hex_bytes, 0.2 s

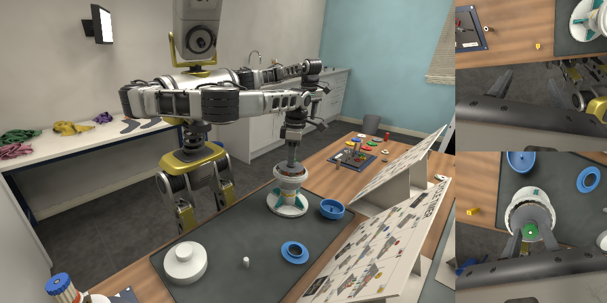R 212 368 676, 0 100 0, -34 0 -94, 38. L 328 302 918, 1 100 0, -93 1 -38, 70. Base. Camera 578, -1 44 90, 100 3 0

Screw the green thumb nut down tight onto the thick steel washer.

8008008008008017B1A748008008008008008005E1800800800
